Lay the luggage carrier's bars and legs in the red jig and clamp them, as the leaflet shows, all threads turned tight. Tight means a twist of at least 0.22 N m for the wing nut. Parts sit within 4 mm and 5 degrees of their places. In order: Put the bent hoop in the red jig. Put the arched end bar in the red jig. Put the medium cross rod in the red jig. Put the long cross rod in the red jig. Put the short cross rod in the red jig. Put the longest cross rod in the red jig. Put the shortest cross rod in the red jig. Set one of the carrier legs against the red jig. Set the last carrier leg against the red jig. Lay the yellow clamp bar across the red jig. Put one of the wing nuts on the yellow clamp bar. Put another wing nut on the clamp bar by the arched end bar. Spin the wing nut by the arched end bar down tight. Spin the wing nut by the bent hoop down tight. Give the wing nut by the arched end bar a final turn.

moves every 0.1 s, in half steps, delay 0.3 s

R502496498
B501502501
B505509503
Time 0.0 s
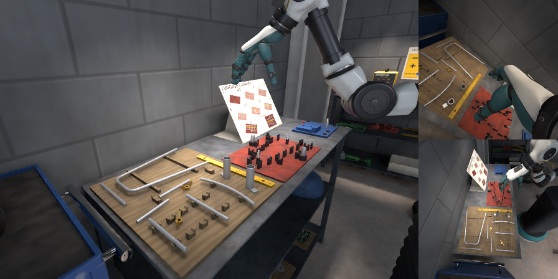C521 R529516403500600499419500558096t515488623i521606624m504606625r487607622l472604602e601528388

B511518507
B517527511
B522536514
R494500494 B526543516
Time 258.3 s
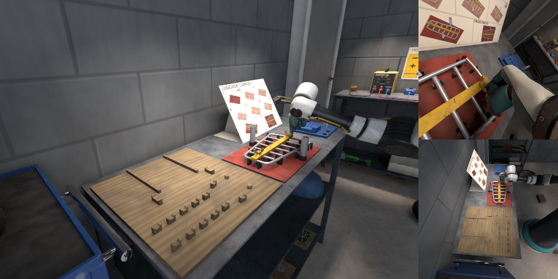C521 R591583477500600500524500597000t521544580i516554626m506543574r490541566l478538560e640559397

R508502544i500501500
R532500533i500501500
R549496514i499504502
R552494494i499502501
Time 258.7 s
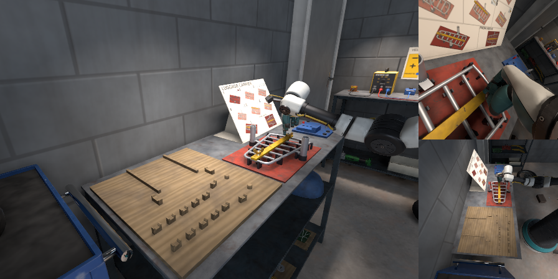C521 R584583480500600500524500597000t521544580i517547624m506543574r490541566l478538560e627555395

R543494472i499503501
R528494457i499500500
R504496450i500501500
R484496453i500497499
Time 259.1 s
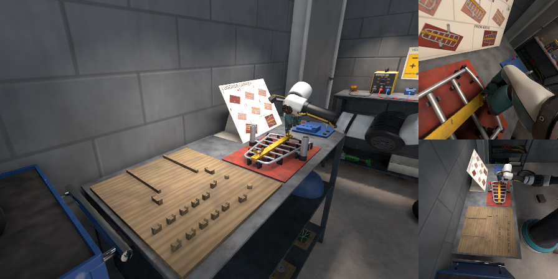C521 R590584485500600500523500597000t521544580i517547624m506543574r490541566l478538560e633554398

R465496470
R455496486
R454496510i501495499
R463496528
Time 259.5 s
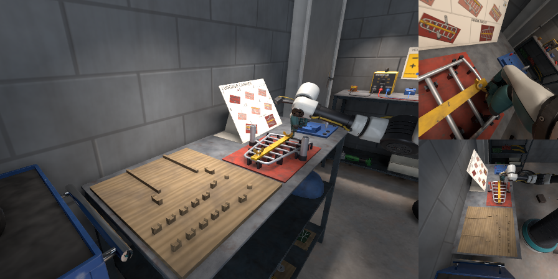C521 R593584479500600500524500597000t521544580i516552626m506543574r490541566l478538560e643558399

R482496539i500501500
R502498542i500501500
R526500535i499504501
R541498522
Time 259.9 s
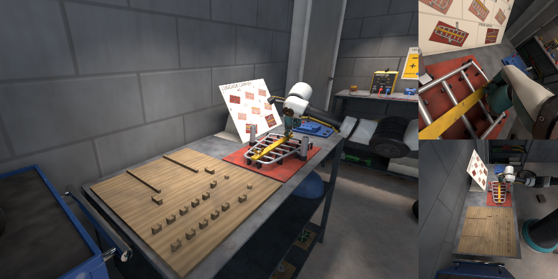C521 R585583479500600500524500597000t521544580i518546624m506543574r490541566l478538560e630557395

R548498502i499505502
R545494482i499505502
R533494468i499505502
R518494467i499503501
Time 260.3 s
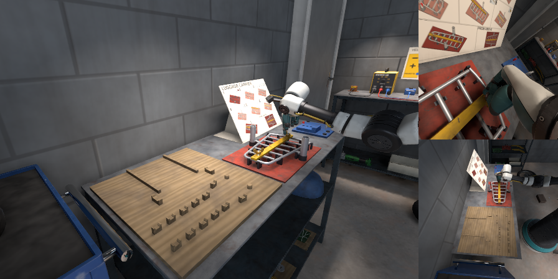C521 R587584485500600499523501597000t521544580i518545623m506543574r490541566l478538560e628553396

R507496476i500501500
Ri500497499
Ri501495498
Ri501492497
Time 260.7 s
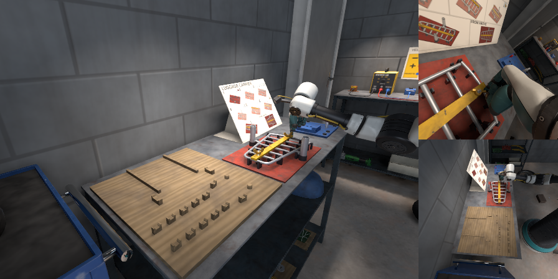C521 R593584482500600500523500597000t521544580i516553626m506543574r490541566l478538560e641557399

Ri501491497
Ri502490497
Ri502489496
Ri502488496
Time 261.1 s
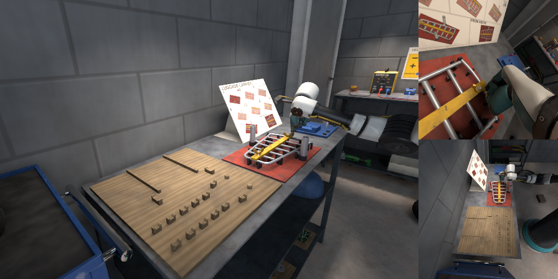C521 R593584481500600500524500597000t521544580i516553626m506543574r490541566l478538560e642557399

Ri502488495
Ri502487495
Ri502491495
hold
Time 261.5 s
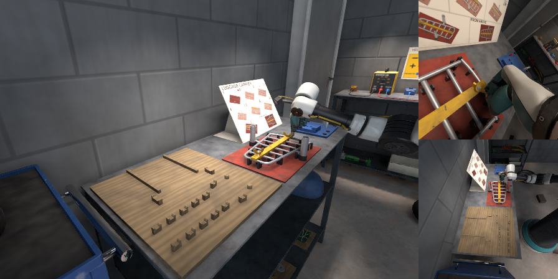C521 R594584481500600500524500597000t521544580i517549625m506543574r490541566l478538560e642557399

Ri499494496
Ri500493497
R498478496i501492497
R496452498500496500500i502491496
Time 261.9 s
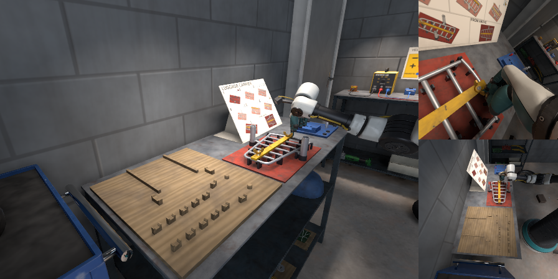C521 R594584481500600500524500597000t521544580i520542622m506543574r490541566l478538560e642557399

R486440491500486500500i502493496
R469454473502474500500i501493496
R458474460502464500500i499504502
R452486454500458500500i498507504
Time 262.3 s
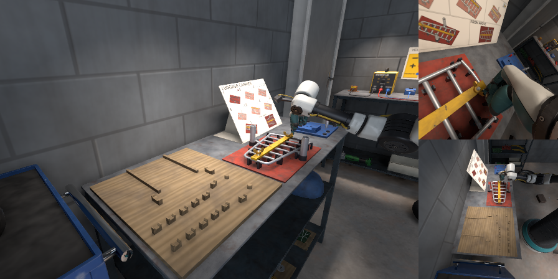C521 R593581481500600499523500597000t521544580i518542622m506543574r490541566l478538560e641556399

R452486456500458502500i499508504
R450488454500458502500i499504502
R450490454500458500500i499503501
R450490454500458500500
